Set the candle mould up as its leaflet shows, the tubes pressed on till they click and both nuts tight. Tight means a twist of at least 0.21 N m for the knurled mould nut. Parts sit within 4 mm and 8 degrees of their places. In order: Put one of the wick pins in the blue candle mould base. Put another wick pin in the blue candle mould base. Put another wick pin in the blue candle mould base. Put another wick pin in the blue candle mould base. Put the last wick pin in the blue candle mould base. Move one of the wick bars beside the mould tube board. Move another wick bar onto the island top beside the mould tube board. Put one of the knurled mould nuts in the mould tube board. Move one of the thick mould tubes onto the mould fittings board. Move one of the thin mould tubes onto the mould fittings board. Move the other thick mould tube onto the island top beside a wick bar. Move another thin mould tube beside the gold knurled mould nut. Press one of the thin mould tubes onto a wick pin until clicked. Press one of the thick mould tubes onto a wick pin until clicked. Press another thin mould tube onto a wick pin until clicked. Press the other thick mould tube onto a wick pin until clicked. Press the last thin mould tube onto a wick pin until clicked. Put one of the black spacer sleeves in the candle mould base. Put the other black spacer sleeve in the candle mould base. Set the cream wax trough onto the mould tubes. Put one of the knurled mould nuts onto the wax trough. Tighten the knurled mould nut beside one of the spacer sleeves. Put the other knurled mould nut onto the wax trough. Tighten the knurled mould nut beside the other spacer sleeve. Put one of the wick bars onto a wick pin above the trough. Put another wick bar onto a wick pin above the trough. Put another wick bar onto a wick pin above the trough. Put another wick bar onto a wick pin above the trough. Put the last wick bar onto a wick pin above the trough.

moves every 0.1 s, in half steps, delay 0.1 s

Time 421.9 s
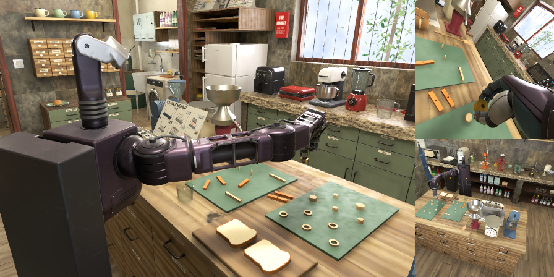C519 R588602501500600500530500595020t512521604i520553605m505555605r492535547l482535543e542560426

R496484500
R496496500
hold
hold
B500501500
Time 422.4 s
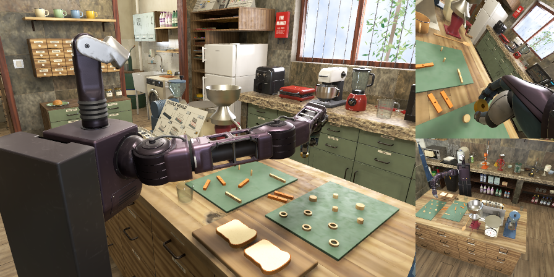C519 R588599501500600500530500595020t512521604i520553605m505555605r492535547l482535543e541558426

B500504499
B501509497
B502515496
B502520495
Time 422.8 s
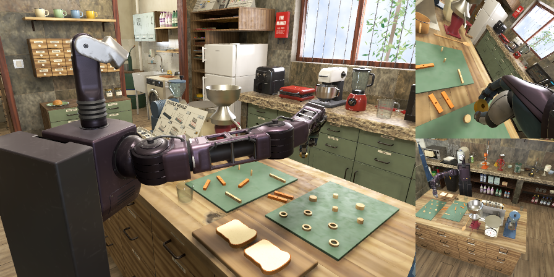C519 R586599502500600500531500595020t512521604i520553605m505555605r492535547l482535543e539558427

B502525493
B503529491
B503534490
B504538490
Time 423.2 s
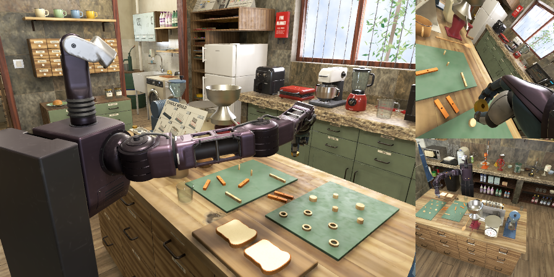C519 R578599504500600500533500594020t512521604i520553605m505555605r492535547l482535543e529558431

B504543488
B505547487
B505551486
Rt502512497r500501500 B506554485
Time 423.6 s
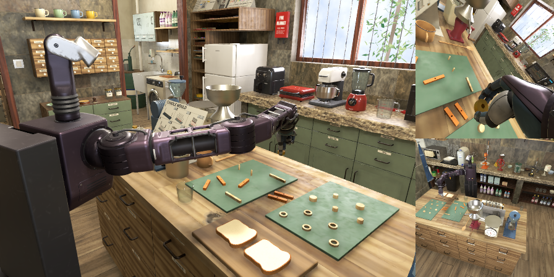C519 R566599508500600500536500593020t512521604i520553605m505555605r492535547l482535543e517558436

B506558483
B507561483
B507564482
B507566481
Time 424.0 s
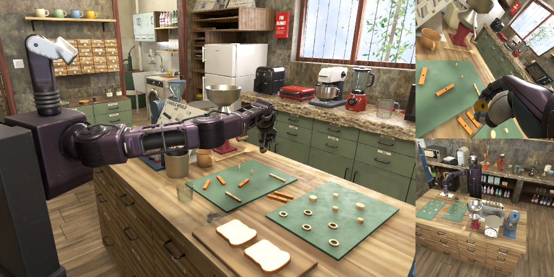C519 R550599515500600500541500591020t512521604i520553605m505555605r492536547l482535543e498558445

B507570480
B508571481
B508572480
B508574479
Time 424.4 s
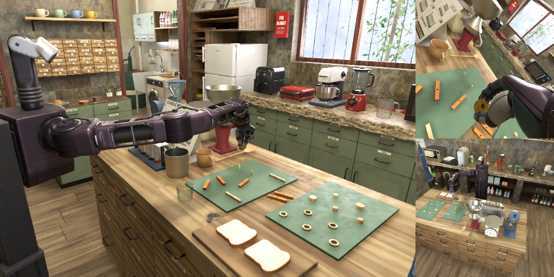C519 R530599524500600500546500589020t512521604i520553605m505555605r492536547l482535543e475558456

B508575479
B508575479
B508576479
B509577478
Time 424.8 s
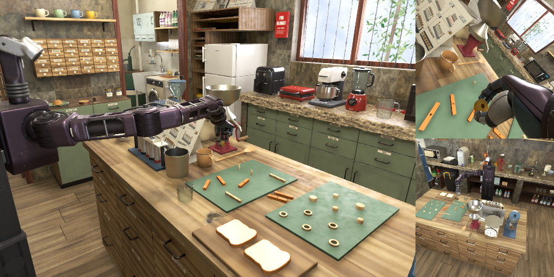C519 R510599535500600500552500586020t512521604i520553605m505555605r492536547l482535543e451558471

B509576479
B508575479
B508573480
B508573479
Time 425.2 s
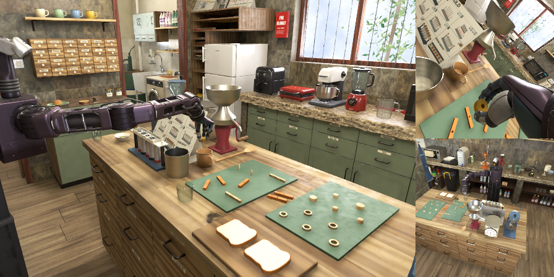C519 R491599547500600500557500582020t512521604i520553605m505555605r492536547l482535543e427558487

B508571480
B507569481
B507567481
B507564482
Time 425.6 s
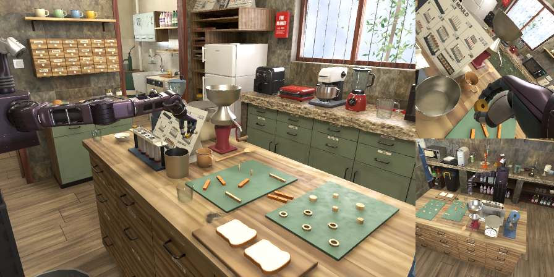C519 R473599559500600500562500579020t512521604i520553605m505555605r492536547l482535543e406558504

B507562482
B506558484
B505555485
B505552486
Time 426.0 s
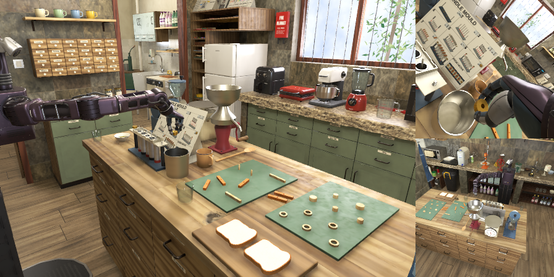C519 R459599571500600500566500576020t512521604i520553605m505555605r492536547l482535543e388558519

B505547486
B505543487
B504539489
B503535491
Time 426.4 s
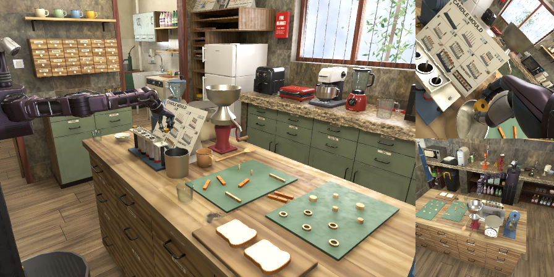C519 R448599580500600500569500573020t512521604i520553605m505555605r492536547l482535543e375558531

B503530492
B503525493
B502520494
B501515496
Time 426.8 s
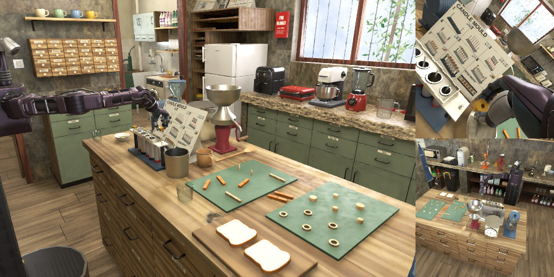C519 R442599586500600500570500571020t512521604i520553605m505555605r492536547l482535543e367558540

B501510497
B501506498
hold
hold
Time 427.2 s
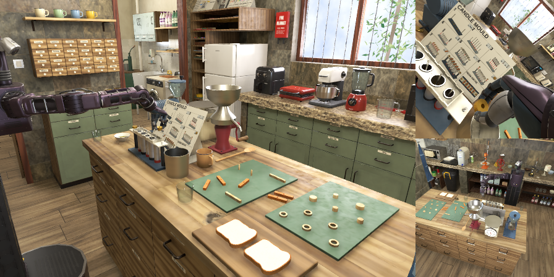C519 R440599588500600500571500571020t512521604i520553605m505555605r492536547l482535543e364558543

hold
hold
hold
R499526510500492500500
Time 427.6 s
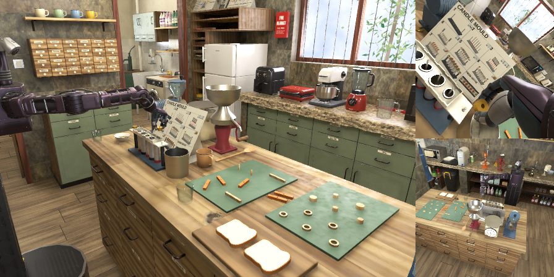C519 R440599588500600500571500571020t512521604i520553605m505555605r492536547l482535543e364558543

R503554516500484500500
R505568516500484500500
R503558512500488500500t500513497
R500534508
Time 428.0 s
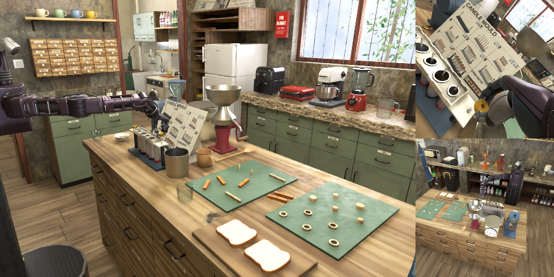C519 R441609590500600500565500576020t512521604i520553605m505555605r492536547l482535543e366563547

R496514504500496498500
hold
R496498500
hold
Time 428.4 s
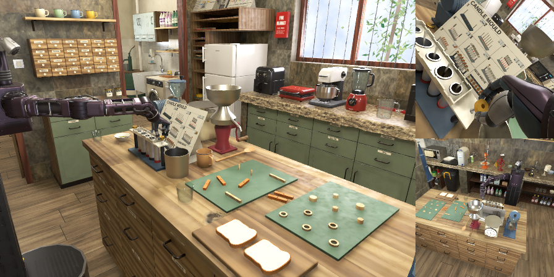C519 R441612591501600500563500578020t511522604i520553605m505555605r492536547l482535543e366566548

hold
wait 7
R496500500t502513497
R496504502
R496508502
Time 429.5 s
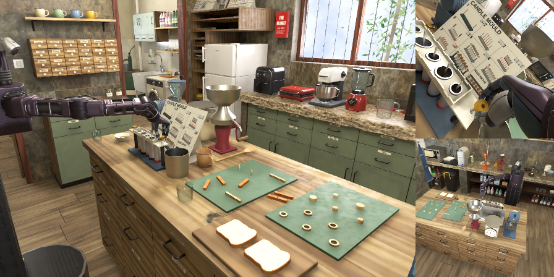C519 R442612591501600500563500578020t511522604i520553605m505555605r492536547l482535543e366566549

R496508502
R496508500500500498500
R496508500
R494508500
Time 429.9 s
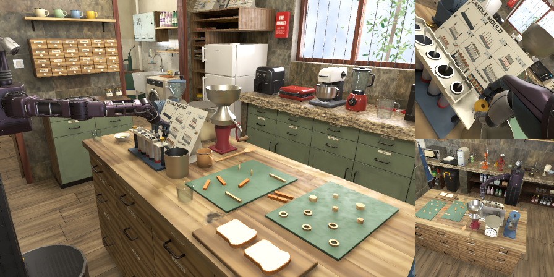C519 R442614591501600500563500578020t512522604i520553605m505555605r492536547l482535543e366567549

R496510502
R496510502
R496510502
R496506500
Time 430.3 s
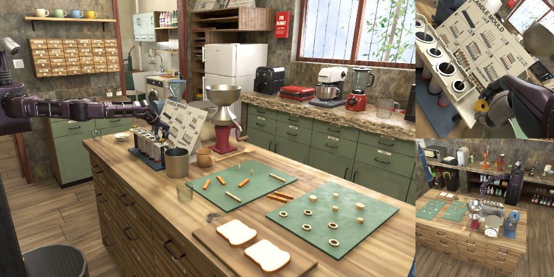C519 R441616591501600500563500578020t512521604i520553605m505555605r492536547l482535543e366568548

R496498500
hold
hold
hold
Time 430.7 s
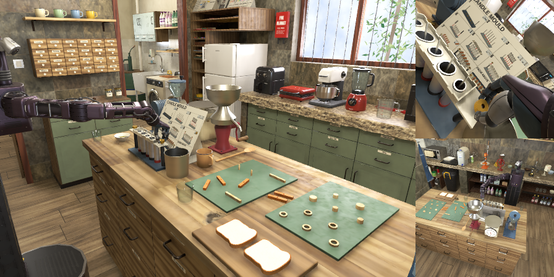C519 R441617591501600500563499578020t512521604i520553605m505555605r492536547l482535543e366568548

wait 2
R498498502500500502500t502511497i499495499
Rt501505499i500498499m500498499
R498498500t500499500i500501500m500501500
Rt500498500i500503500m500503500
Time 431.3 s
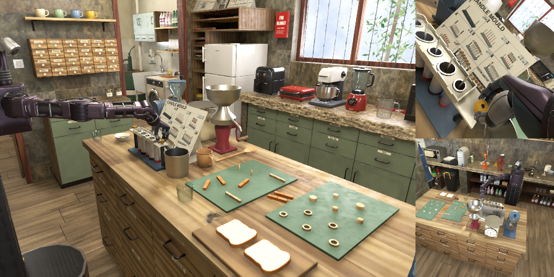C519 R441617591500600500562500578021t512521604i520554605m505555605r492536547l482535543e366568549

R488498507t500496500i500504500m500505500
R475500515
R469498510t500499500i500504500r500499501l500500501
R474498497r500500503l501498502
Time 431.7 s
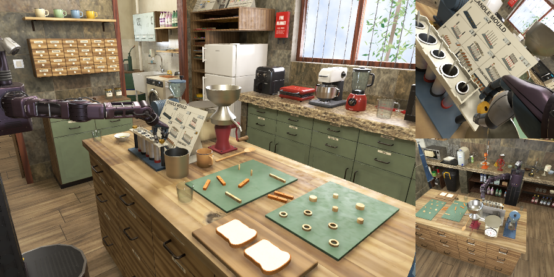C519 R439617593500600500563500578029t512517605i520558605m505560605r492536547l482535543e366568547

R505496476r500499503l500499504
R538498460r500498503l500499503
R554500467r500498503
R541502490m500495499l500500501
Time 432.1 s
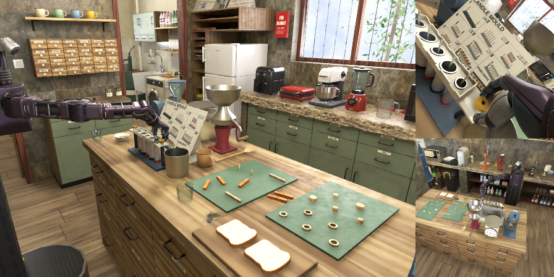C519 R442616588500600500562500578032t512518605i521563606m505562606r492534551l482533546e366568547

R516500509m500499500r500500502l500500501e504504614
Rt501501500r500500502l500500501e501502566
Rr500500503l501500503
hold
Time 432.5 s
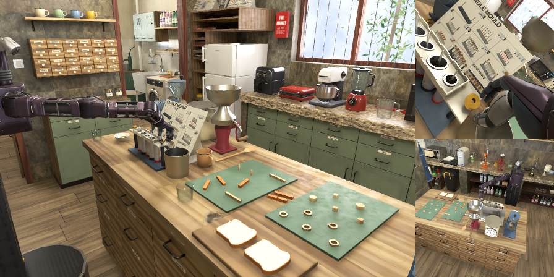C519 R446617588500600500562500578029t513518605i520560605m505560605r492533554l482533548e367569566

hold
R492498492e499502436
R481500483500500500500e496500390
R475500473
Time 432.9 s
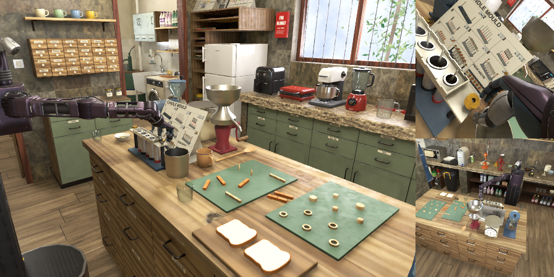C519 R446617588500600499563500578029t513518605i520560605m505560605r492534555l482533550e367569563

R491498472
R511496481
R510498493e505504588
Re503502556
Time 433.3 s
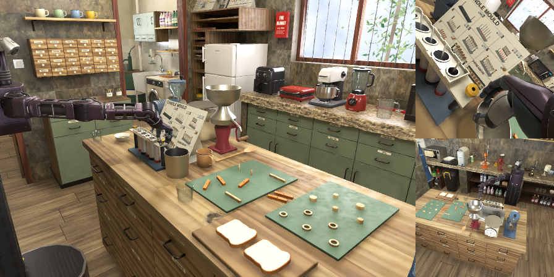C519 R446617582500600500563500578029t513518605i520560605m505560605r492534555l482533550e367569556

hold
R494498496
hold
hold
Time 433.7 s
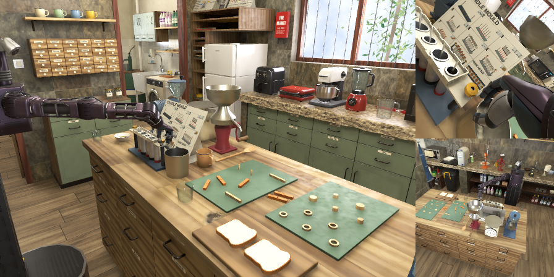C519 R446617582500600500562500578029t513518605i520560605m505560605r492534555l482533550e367569563

hold
hold
Rt500502500i500497500m500497500
Rt500505500i500495500m500495500
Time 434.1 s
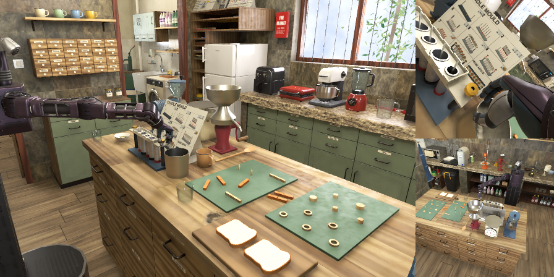C519 R446617582500600500562500578029t513518605i520560605m505560605r492534555l482533550e367569563

Ri500495500m500495500
Rt500505500i500494500m500495500
Rt500504500i500494500m500495500
Rt500504500i500494500m500495500
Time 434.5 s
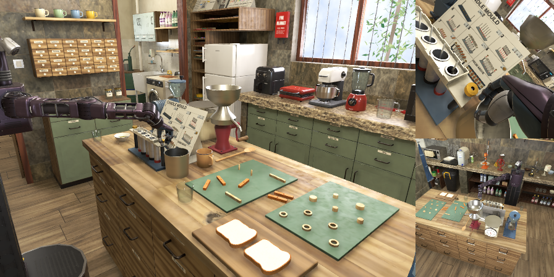C519 R446617582500600500563500578017t513524605i520554606m505554605r492534555l482533550e367569563

Rt500504500i500494500m500495500
Rt500504500i500494500m500495500
Rt500505500i500494500m500494500
Rt500505500i500494500m500494500
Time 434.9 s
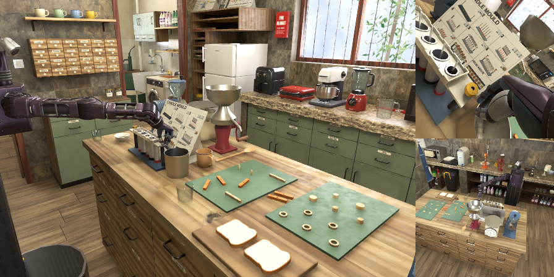C519 R446617582500600500563500578006t513529605i520546606m505548606r492534555l482533550e367569563

Rt499505500m500495500
R496496506500504500500t499505500e498500464
R487498517500508500500t500502499i499498499m500498499
R479502523500510500500t501509497i499496499m500495498r500500499l500500499
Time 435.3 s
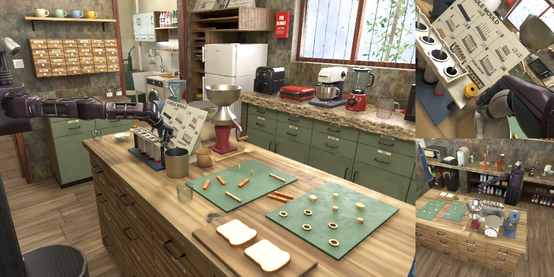C519 R446617583500600499564501577000t512533605i520541605m505542606r492534555l482533550e367569561

R475502525502512500500t501506498i499498499m500497498r500500497l500500498
R478500529502512500500t501505499
R478502537502510500500l500500498
R476502541500512500500t502506498i501502501r500501498l500500498
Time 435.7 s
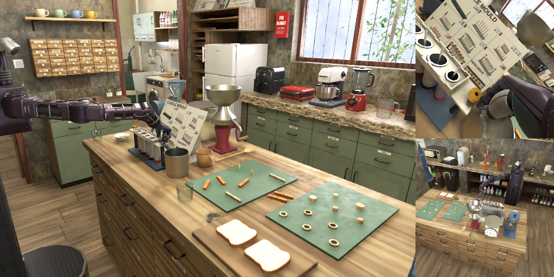C519 R444617585500600500570500571000t511532605i518536603m506541605r492534553l482533548e366569547

R476502539500520500500t502507498i502505502
R482500535500530500500t503507498
R493500530500536500500t503508498
R501502526502536500500i504510504
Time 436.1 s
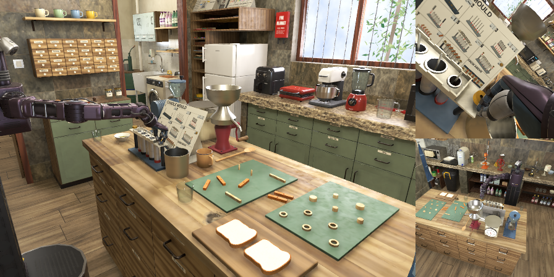C519 R441617587500600500581500559000t508530605i517531600m505540604r492534551l482533546e365567543

R503502526502536500500
R501502526500536500500t504507498i505512505
R501502526500536500500
R503504526500538500500t504507498
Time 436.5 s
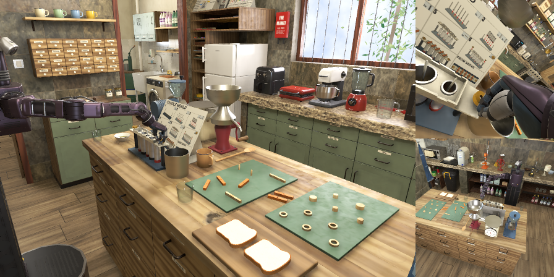C519 R440617587500600500593500537000t507530605i516530599m505539604r492534551l482533546e364565542

R505504524500538500500
R505504522500532500500t503506499
R505506520500520500500i506512505
Ri506512505
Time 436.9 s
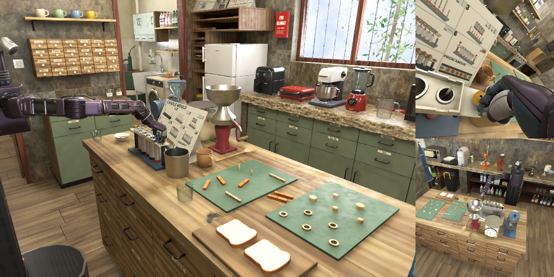C519 R440617588500600501599499514000t507530605i516530599m505540604r492534551l482533546e365564544

R505506518
Rt503505499
R504504506500500500500t502505499i506513506
hold
